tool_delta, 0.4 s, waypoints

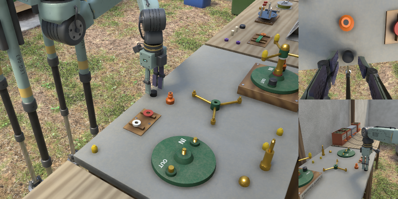R 12 571 880, 0 100 0, -64 0 -76, 43. Base. Camera 612, 0 58 81, 100 0 0

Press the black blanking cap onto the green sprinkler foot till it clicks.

R501500517500500500500 B500500500
